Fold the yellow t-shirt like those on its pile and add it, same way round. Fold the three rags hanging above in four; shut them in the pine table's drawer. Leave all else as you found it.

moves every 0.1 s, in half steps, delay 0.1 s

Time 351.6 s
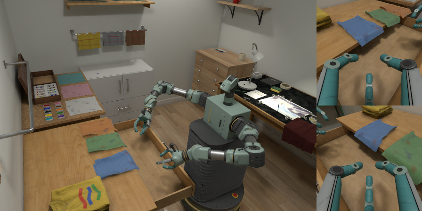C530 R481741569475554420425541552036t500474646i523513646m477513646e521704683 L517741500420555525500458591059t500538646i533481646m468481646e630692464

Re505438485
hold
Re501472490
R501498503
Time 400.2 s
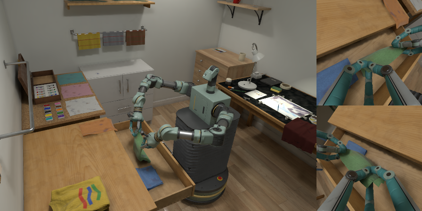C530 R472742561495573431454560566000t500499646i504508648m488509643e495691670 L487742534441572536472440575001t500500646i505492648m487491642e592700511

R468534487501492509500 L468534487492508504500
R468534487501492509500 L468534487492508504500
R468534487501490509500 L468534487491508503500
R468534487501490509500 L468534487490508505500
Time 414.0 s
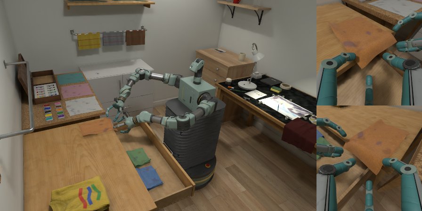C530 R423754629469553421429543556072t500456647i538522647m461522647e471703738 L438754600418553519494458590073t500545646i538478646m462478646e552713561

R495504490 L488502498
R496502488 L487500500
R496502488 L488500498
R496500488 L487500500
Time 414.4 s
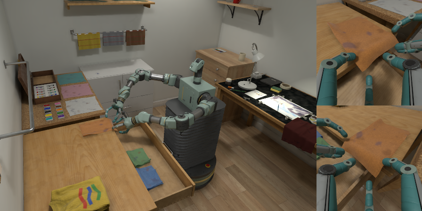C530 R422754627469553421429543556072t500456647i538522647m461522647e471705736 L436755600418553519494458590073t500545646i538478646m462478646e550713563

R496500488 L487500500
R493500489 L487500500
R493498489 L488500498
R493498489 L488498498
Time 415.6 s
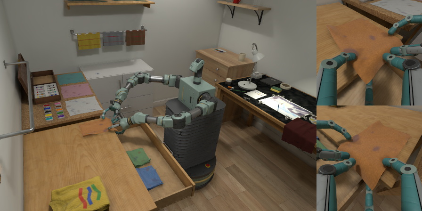C530 R417755622469553421429543556072t500456647i538522647m461522647e470709729 L429755599418553519494458590073t500545646i538478646m462478646e545714568

R499496496
hold
hold
R504498501
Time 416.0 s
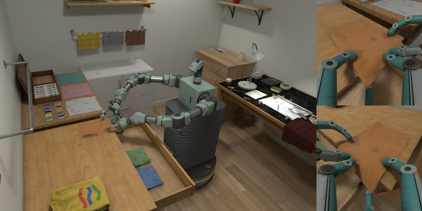C530 R416755621469553421429543556072t500456647i538522647m461522647e470709728 L428755598418553519494458590073t500545646i538478646m462478646e545714568

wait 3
R504496501 L506498502
R503496503502500501500 L506498500
hold
hold
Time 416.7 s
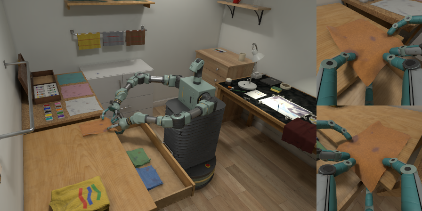C530 R416755622469553421429542556072t500456647i538522647m461522647e470709728 L428755598418553519494458590073t500545646i538478646m462478646e545714568

hold
Rt500501500i499500500m501500500 Lt500499500i499500500m500501500
Rt500505500i495497500m505497500 Lt500495500i496502500m504503500
R504494501 L506496502
Rt500505500i495497500m505497500 L508494501t500495500i496502500m504502500
R505494504t500505500i495497500m505497500 Lt500495500i496502500m504502500
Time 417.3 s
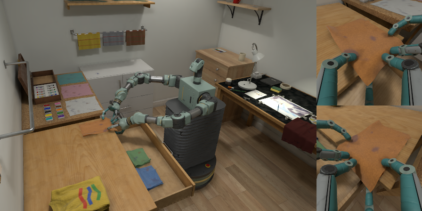C530 R416755622469553421429542556064t500460647i534520647m465520647e470709729 L428755598418553519494458590065t500540647i535480646m465480646e545714568

R505494504t500505500i495497500m505497500 L508494501t500495500i496502500m504502500
R505494504t500505500i495497500m505497500 Lt500495500i496502500m504502500
R505494504t500505500i495497500m505497500 L506494500t500495500i496502500m504502500
R505494504t500505500i495497500m505497500 L506494500t500495500i496502500m504502500
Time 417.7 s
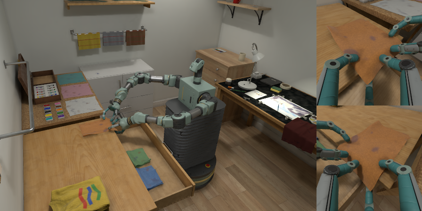C530 R416754622469553421429542556051t500466647i529516647m471516647e470709729 L429755598418553519494458590055t500534647i531482646m469482646e545714567

R507494504t500505500i495497500m505497500 L508494501t500495500i496502500m504502500
R507494504t500505500i495497500m505497500 L508494501t500495500i497502500m504502500
R506494506t500505500i495497500m506497500 L508494501t500495500i497502500m504502500
Rt500505500i495497500m506497500 L508494501t500495500i497502500m504502500
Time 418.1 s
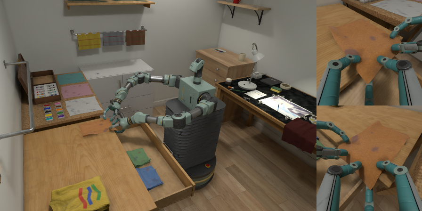C530 R417754623469553421429542556036t500473647i522513647m478513647e470708730 L430754598418553519494458590042t500527646i526484646m474485646e546713567

R504494506t500505500i495497500m506497500 L508496501t500495500i497502500m504502500
R507494504t500505500i494497499m506497499 L508496501t500495500i497502500m503502500
R507494504t500505500i494497499m506497499 L508496501t500495500i497502500m503502500
R507494504t500505500i495497500m505497500 L508494501t500495500i497502500m503502500
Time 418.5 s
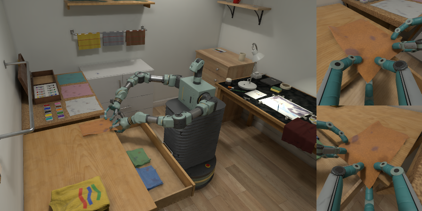C530 R417754624469553421429542556023t500479647i516510647m484510647e470708731 L430754598418553519494458590034t500521646i523486646m478487646e547713566

R506494506t500505500i496497500m504497500 L508494501t500495500i497502500m504502500
Rt500505500i496497500m504497500 L508494501t500495500i497502500m504502500
R506494506t500505500i495497500m505497500 L508496501t500495500i497502500m504502500
Rt500505500i495498500m505497500 L508496501t500495500i497502500m504502500
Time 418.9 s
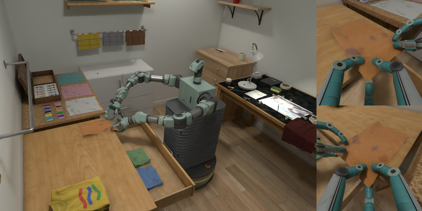C530 R417753625469553421429542556011t500485647i511506647m489506647e470707732 L431753598418553519494458590023t500515647i520489646m482489646e547713566

R504494506t500505500i495497500m505497500 L509496499t500495500i497502500m504503500
R504496506t500505500i494497499m506497499 L509494499t500495500i496502500m504503500
R506496506t500506500i493497499m507496499 L509494499t500495500m504503500
R506496506t500507499i492497498m504498498 L508494501t500495500i496502500m504502500
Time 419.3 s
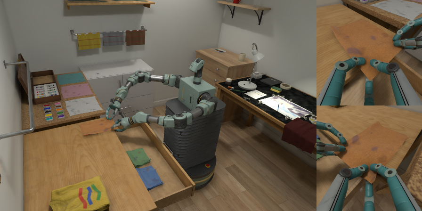C530 R417753625469553421429542556004t500490648i510504648m491505649e470707733 L432753598418553519494458590013t500509647i516491646m486492646e548712565

Rt500508499i491497498 L508494501t500495500i496502500m504502500
Rt500508496i489496494m511494494 L508494501t500494500m505503500
Rt500517490i478489485m525486484 Lt500493499i496502500
Rt500525483i468483473m536480472 Lt500497498i496502500m506504499
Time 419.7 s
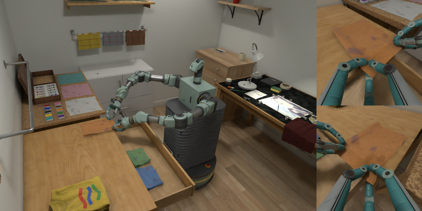C530 R418753626469553421429542556001t500493648i507502648m490505649e470707733 L433753598418553519494457590007t500506649i512493646m489493648e548712565

Rt500528480i465483469m538479467 Li496503500m507505498
R504498501m538479468 Li496503500m504503498
Li495503500
Rt500528481 L504498501i495503500
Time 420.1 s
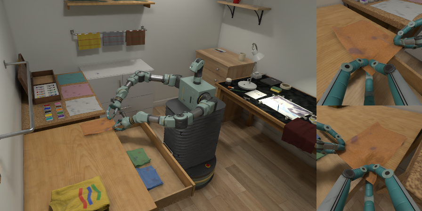C530 R418752626469553421429542556000t500493648i507501648m491504649e470707733 L433753597418553519494457590004t500507648i509495647m489494649e549712564

Li494503499
Lt500497499i493503499
Lt500493497i492504496m510505495
Lt500483491i481510486m522512486
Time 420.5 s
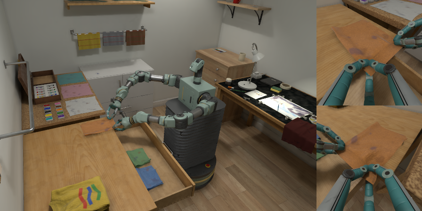C530 R418752626469553421429542556000t500493648i507501648m491504649e470707733 L433753597418553519494457590000t500506648i505497648m489494648e549712564

Lt500474483i471516474m532518475
Lt500472480i468518470m535520470
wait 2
R506488502499506502500 L506490502499494502500t500473481
R510478501497512501500e504454493 L509478505501488504500e501486503
R514464502495518503500e508438494 L513464506500484506500
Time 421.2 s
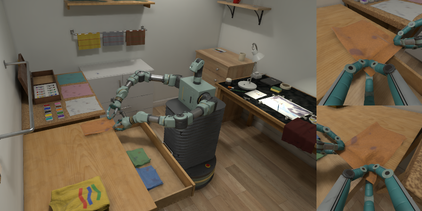C530 R418752626467553422430542558000t500493648i507501648m491504649e470704733 L433752598417553518492457590000t500505647i505497648m490494648e549712564

R518456502495520503500e508446496 L513456506500480506500
R519448500493520502500e506466502 L513448506501480504500
R519440500497514495500e509458499 L513442504504486499500
R515434499500508487500 L513434504509494492500
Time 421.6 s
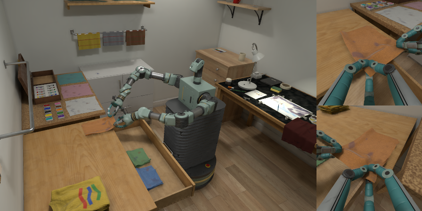C530 R420745626459551424436544563000t500493648i507501648m491504649e472697734 L435745598414551509484457589000t500505647i505497648m490494648e549708564

R516426497504500482500 L515428501513500487500
R516426495505496478500 L516426497516504484500
R519424494505494478500 L516426495516506482500
R522426490506492477500 L517426493516506482500
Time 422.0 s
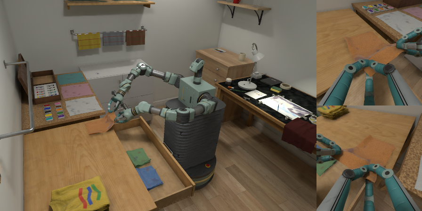C530 R422734626465556425441549564000t500493648i507500648m491504649e474689733 L437734598418556514481452585000t500505647i505497648m490494648e551699564

R523428489503494478500 L520426492515506486500
R524428485502494480500 L523428489515504488500
R526430485500496481500 L526430485515504488500
R527430482500498481500 L527430483516502489500
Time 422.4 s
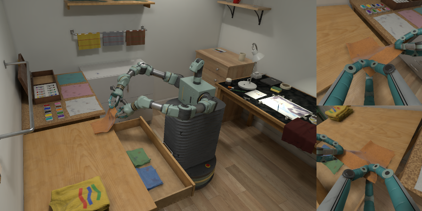C530 R425723624474561425445554564000t500494648i507501648m491505649e474686730 L440723596423561520479446582000t500505647i505497648m490494648e553693564

R530432480500498481500 L530434480516502489500
R533438477502500482500 L533438477516502489500
R537442476502500482500 L538442475515500488500
R543448472502502482500 L543448472515500488500
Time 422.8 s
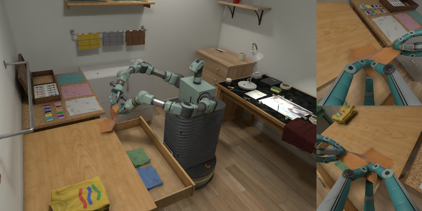C530 R430714620481564425450559563000t500494647i507501648m491505649e476681726 L444714593428564527476441577000t500505647i505497648m490494648e555689563

R550454470501502484500 L550454470512498489500
R552460469501502484500e516470465 L555462468512498489500
R557466468501502485500 L557468466511498491500
R559472469502504486500 L559470467511496491500
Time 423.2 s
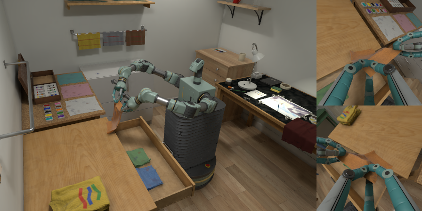C530 R437708615486566426457563564000t500494647i507501648m491505649e478676722 L452708588431566530472437573000t500505647i505497648m490494648e561687560

R561474469502504486500 L561474469512496489500
R562482472503504484500 L562480472512496489500
R563492476503502484500 L563492476510498489500
R563506481504502487500 L563506481508500488500
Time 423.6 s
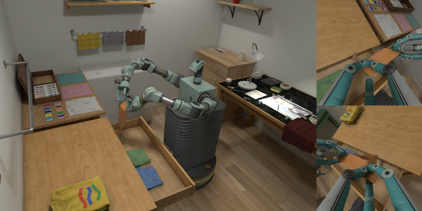C530 R447705611490568427463565566000t500494647i507500648m491505649e481672718 L462705583434567533467434568000t500505647i505497648m490494648e568685556

R561522486506500489500 L559524488504500489500
R556536491507500492500 L553538492504500489500
R547548497506498494500 L547548497501500490500
R540552500504498493500 L540554500503502492500
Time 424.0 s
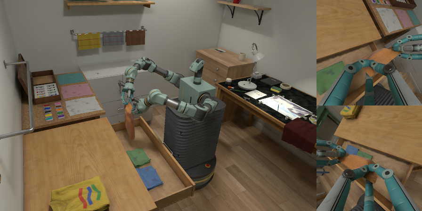C530 R456710608494571430467565568000t500494647i507500648m491505649e481671717 L470710581438570535463435566000t500505647i505497648m490494648e574687552

R530550504504500495500 L530548504502502494500
R522538505 L522538505
R513522504 L513522504501500496500
R507510504 Le500500500
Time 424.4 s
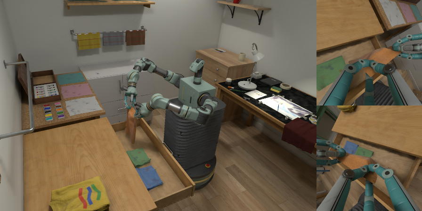C530 R460717609495572431468565569000t500494647i507500648m491505649e481672718 L474717581440572536462435566000t500505647i505497648m490494648e577691549

hold
hold
hold
hold
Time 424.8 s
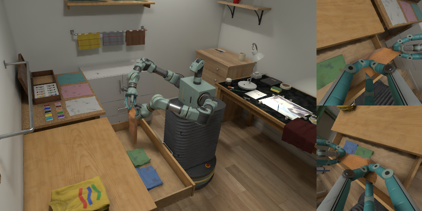C530 R460717609495572431468564569000t500494647i507500648m491505649e480672718 L475717581441572536461435566000t500505647i505497648m490494648e578690549

hold
hold
L501498504
R499498504 L499498504
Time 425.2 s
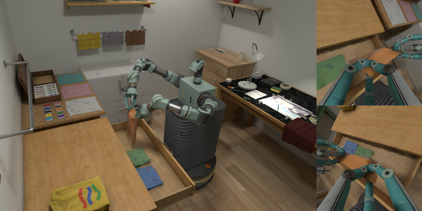C530 R460717609495572431468564570000t500494647i507500648m491505649e480672718 L474717581441572536461435566000t500505647i505497648m490494648e578690550

hold
hold
hold
hold
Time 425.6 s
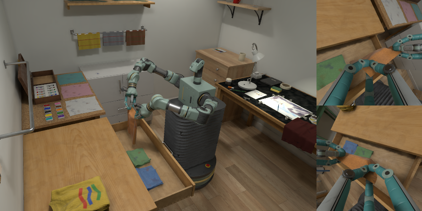C530 R459717609495572431468564570000t500494647i507500648m491505649e480673718 L474718581441572536461435566000t500505647i505497648m490494648e577690550

hold
hold
hold
hold
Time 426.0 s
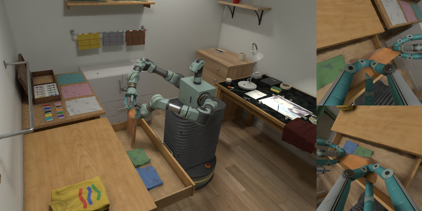C530 R460717609495572431468564570000t500494647i507500648m491505649e480673718 L474718581441572536461435566000t500505647i505497648m490494648e577690550

hold
hold
hold
hold
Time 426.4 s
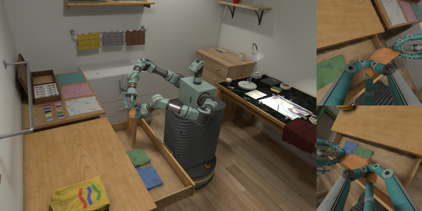C530 R460717609495572431468564570000t500494647i507500648m491505649e480673718 L474718581441572536461435566000t500505647i505497648m490494648e577690550

hold
hold
hold
hold
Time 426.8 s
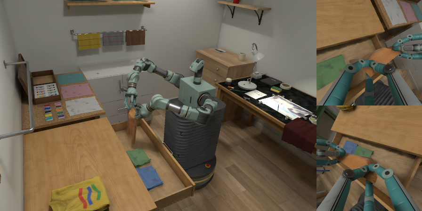C530 R460717609495572431468564570000t500494647i507500648m491505649e480673718 L474718581441572536461435566000t500505647i505497648m490494648e577690550

hold
hold
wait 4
R509500505 L508500507
R516506509 L516506509497500501500
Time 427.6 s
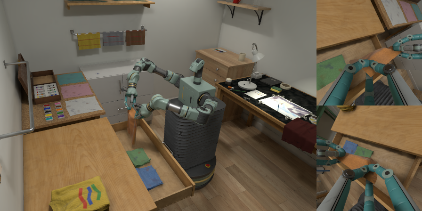C530 R460718609495572431468564569000t500494647i507500648m491505649e480673718 L474718581441572536461435566000t500505647i505497648m490494648e577690550

R525516514500498500500 L523516514
R529526516 L527526515
R523536514 L521536513
R514544509502498501500 L512544508497502501500
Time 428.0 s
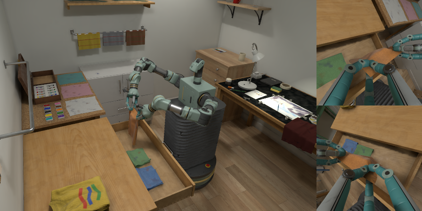C530 R463721611496572431468564569000t500494647i507500648m491505649e480673721 L478721583440572535461436566000t500505647i505497648m490494648e581692548

R501550503501496503500 L499548502497504501500
R492552497501494504500 L491550497496506501500
R485550493500494506500 L484548492495506503500
R478544489500492506500 L480544491494508504500
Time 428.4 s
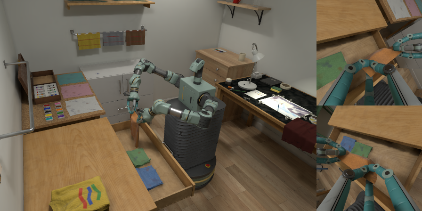C530 R463729610496573431465563569000t500494647i507500648m491505649e478677720 L477729583441572535463437568000t500505647i505497648m490494648e580696547

R475540487500492506500 L475540487494508504500
R471538486500492506500 L471538486492508504500
R467536485499494508500 L465536484492508504500
R465536484499494508500 L465534484492506504500
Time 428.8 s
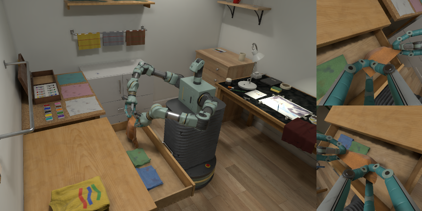C530 R458736608496573431460562567000t500494647i507501648m491505649e476682717 L472736580441572535468438572000t500505647i505497648m490494648e577700548

R466534482499494508500 L466534482494506504500
R466534482500492506500 L466532482494506504500
R468534483501492509500 L466534482492508504500
R466534482501492509500 L465534484492508504500
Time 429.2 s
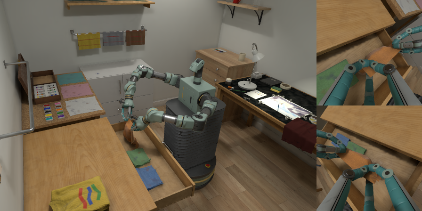C530 R452742605496572431454560566000t500494647i507501648m492505649e475689713 L466742577440572535472440575000t500505647i505497648m490494648e572704549

R467536485501492509500 L467536485491508503500
R467536485501490509500 L467534485490508505500
R467534485501490511500 L467534485490508505500
R468536483501490511500 L466534482492510506500
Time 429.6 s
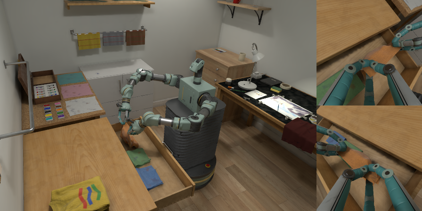C530 R447748602496573432448557564000t500494648i507501648m492505649e474695708 L461748574441573535477443579000t500505647i505497648m490494648e567707551

R468536483501492511500 L466534482492510504500
R470534484501492509500 L468536483492508504500
R473530487501494509500 L472530489492506504500
R480522491500494506500 L480524491493506502500
